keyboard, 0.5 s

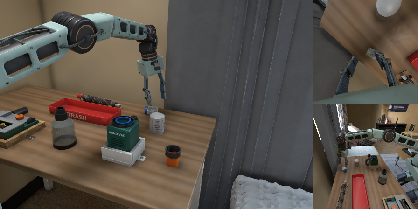R 10 367 953, 18 98 8, -79 19 -59, 66. Base. Camera 448, 1 39 92, 100 -3 0

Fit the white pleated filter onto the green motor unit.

> a33 s2 k14 q39 l8
